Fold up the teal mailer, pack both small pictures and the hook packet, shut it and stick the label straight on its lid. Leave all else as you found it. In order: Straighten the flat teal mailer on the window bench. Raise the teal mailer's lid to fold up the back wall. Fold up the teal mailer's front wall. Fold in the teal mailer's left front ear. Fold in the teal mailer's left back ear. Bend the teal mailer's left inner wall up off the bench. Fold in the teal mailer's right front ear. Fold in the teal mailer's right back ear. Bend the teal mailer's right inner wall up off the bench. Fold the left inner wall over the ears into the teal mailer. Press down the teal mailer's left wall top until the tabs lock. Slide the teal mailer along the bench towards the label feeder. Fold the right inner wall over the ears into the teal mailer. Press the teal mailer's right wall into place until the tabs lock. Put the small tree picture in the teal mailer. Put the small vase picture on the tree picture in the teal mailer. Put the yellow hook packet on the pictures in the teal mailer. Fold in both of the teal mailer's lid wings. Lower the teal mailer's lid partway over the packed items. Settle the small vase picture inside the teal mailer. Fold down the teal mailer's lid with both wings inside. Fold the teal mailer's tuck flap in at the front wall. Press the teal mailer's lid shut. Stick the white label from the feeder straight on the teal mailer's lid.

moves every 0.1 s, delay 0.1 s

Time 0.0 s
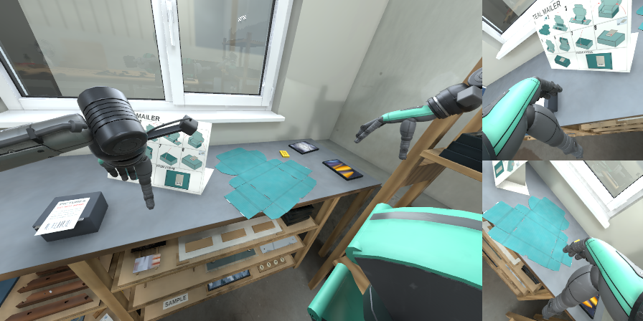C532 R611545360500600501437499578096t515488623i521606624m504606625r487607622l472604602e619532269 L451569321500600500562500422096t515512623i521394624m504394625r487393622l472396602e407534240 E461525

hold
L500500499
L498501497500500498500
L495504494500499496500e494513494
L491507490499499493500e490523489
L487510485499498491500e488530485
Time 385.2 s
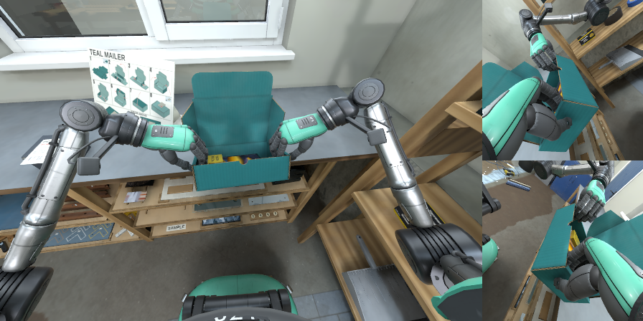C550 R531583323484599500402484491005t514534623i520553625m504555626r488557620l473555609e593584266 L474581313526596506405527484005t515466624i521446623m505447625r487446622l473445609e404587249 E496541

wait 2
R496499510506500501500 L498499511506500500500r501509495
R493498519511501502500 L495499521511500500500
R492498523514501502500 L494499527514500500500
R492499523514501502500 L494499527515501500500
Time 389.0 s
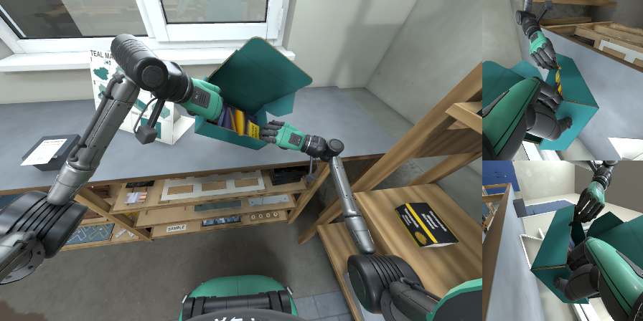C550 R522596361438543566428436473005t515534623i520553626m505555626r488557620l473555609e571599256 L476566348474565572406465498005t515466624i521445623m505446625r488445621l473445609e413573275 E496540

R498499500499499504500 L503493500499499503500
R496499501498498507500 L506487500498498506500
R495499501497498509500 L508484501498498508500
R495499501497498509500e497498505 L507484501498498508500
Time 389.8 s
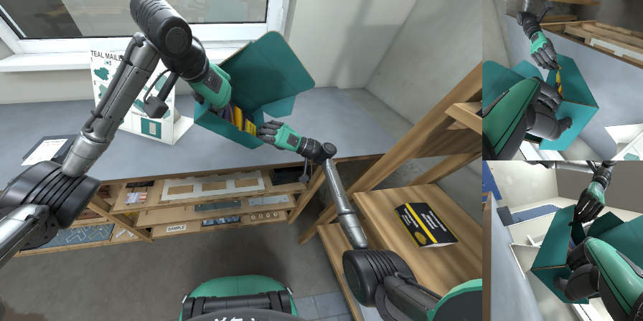C550 R519596362428535561441423474005t515535623i520553626m505555626r488557620l473555609e569598259 L479557349461563567413450497005t515466624i521445623m505446625r488445621l473445609e422563285 E496540

R496498500498499505500 L504490500499499504500
hold
hold
hold
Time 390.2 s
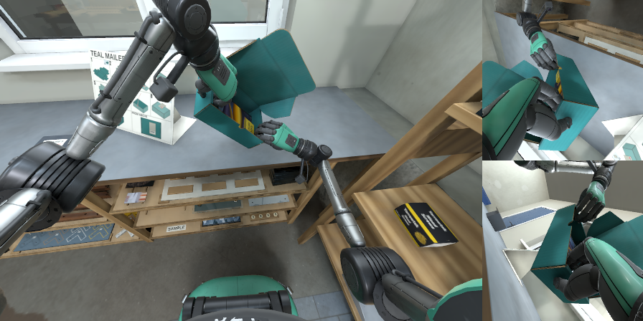C550 R517596362425531559447419475005t515535623i520553626m505555626r488557620l473555609e568598260 L480554349455561565418443497005t515466624i521445623m505446626r488445621l473445609e424557289 E496540

R504497497498500494500 L496504500499500493500
R508494495495499488500 L491509500497499487500
R509492495494499485500 L487512500495499484500
R507491495494499485500 L487512500495499483500
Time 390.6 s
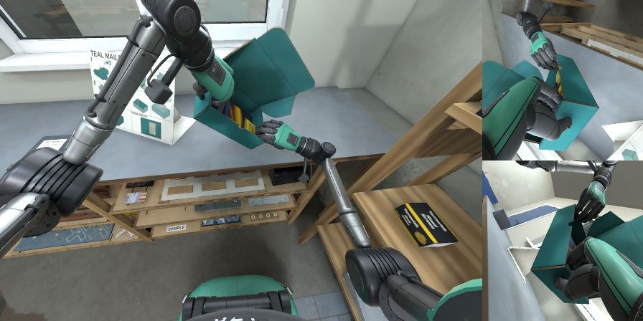C550 R519595361428538557441423477005t515535623i520553626m505555626r488557620l473555609e572598259 L479556349460566563413450498005t515466624i521445623m505446626r488445621l473445609e422560287 E496540

R506491496494499485500 L488513501495499483500
R506491496494499485500 L488515501495499484500
R505491496494499486500 L488516500495499484500
R503490496494498486500 L488516500495498484500
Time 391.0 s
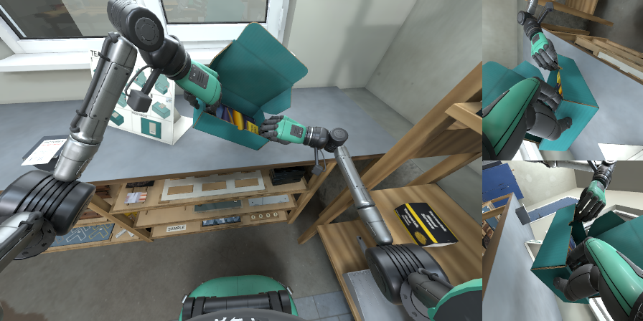C550 R522593359438558552425436482005t515535623i520553626m505555626r488557620l473555609e582594260 L475562349475579557404470500005t515466624i521445623m505446626r488445621l473445609e417567281 E496540

R501490497494498485500 L489517500495498484500
R500490497495499485500 L489518500495499484500
R499491497495499485500 L490520500495499484500
R498491498494499485500 L490520499495499484500
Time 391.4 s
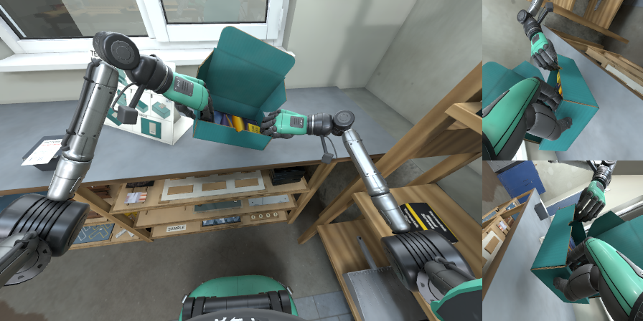C550 R523590358451574546414452486005t515535623i520553626m505555626r488557620l473555609e588588265 L470570349493587549400492499005t515466624i521445623m505446626r488445621l473445609e414575274 E496540

R496491499494498485500 L491521499495499484500
R495492499494498485500 L492521499495499484500
R494492499494499485500t504524491m499492496 L492522499495499484500
R494493499495499486500 L493521498495498485500
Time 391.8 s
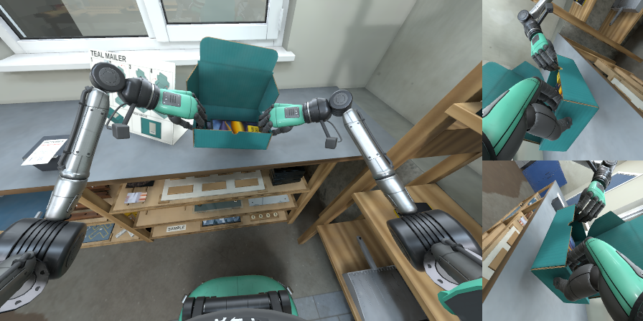C550 R523588357468587538405471487005t515534623i520553626m505555626r488557620l473555609e590581273 L467578349511590542401513498005t515466624i521445623m505446626r488445621l473445609e413582266 E496540

R495495499497499491500 L497514499497499490500
L500505499
Rt505524490m501493496
hold
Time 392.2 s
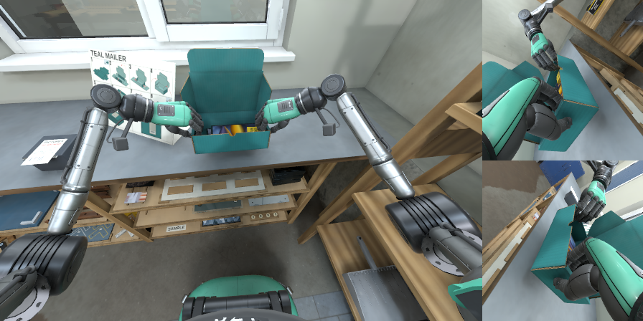C550 R523586357480592534402484488005t515534624i520553626m503555626r488557620l473555609e590577278 L465585348523590538404527496005t515466624i521445623m505446626r488445621l473445609e413586261 E496540

hold
R498499499e493505500
Re485511499
Re479515498
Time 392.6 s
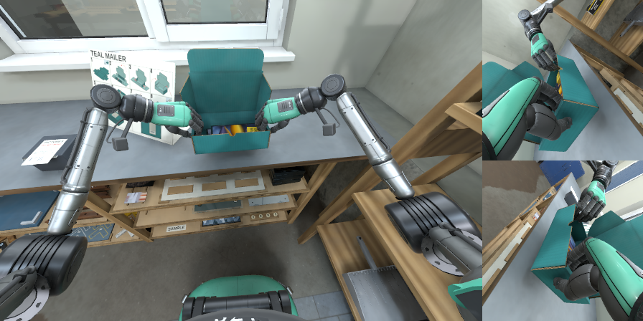C550 R522586357480592534402483487005t515535624i520553626m503555626r488557620l473555609e589577278 L465585348523590538404527496005t515466624i521445623m505446626r488445621l473445609e413586261 E496540

Re482513499
hold
hold
hold
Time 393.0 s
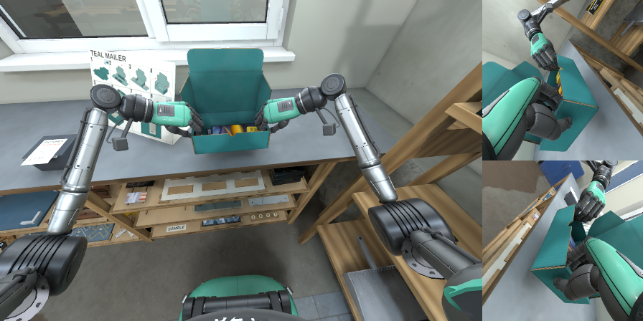C550 R522586357480592533402483487005t515535624i520553626m503555626r488557620l473555609e583581278 L465585348523590538404527496005t515466624i521445623m505446626r488445621l473445609e413586261 E496540

hold
R500498486501500498500 L504504485502499496500
R501496473503499495500 L506509472503499493500
R502493466503498493500 L507511465502499492500
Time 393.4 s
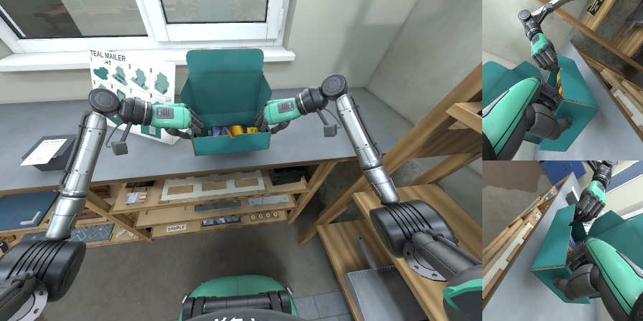C550 R523586353482592534402486488005t515534624i520553626m503555626r488557620l473555609e583582276 L466586345526589539405530495005t515466624i521445623m505446626r488445621l473445609e413587259 E496540

R502491469501498493500 L507507467501499492500
R503492474497498493500 L509505472498499492500
R504492479494499494500 L509503476495499492500e506510479
R504491481493499494500 L510502477493499492500
